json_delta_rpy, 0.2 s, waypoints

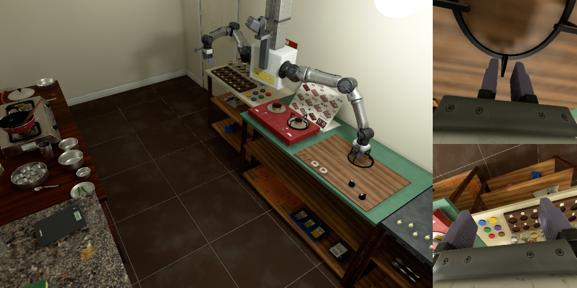R 199 -530 1138, 0 0 -100, -29 -96 0, 94. L 53 830 864, 0 0 -100, 18 98 0, 22. Base. Camera 1724 1329 2165, -51 -59 -63, -75 66 -1

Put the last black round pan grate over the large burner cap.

{"right": {"position": {"x": -0.1, "y": 0.0, "z": 0.0}}, "left": {"position": {"x": 0.3, "y": -0.9, "z": -28.5}, "rotation": {"roll": 0.1, "pitch": 0.0, "yaw": 0.5}}, "base": {"forward": 0.0, "left": -0.2, "turn_left": 0.0}}
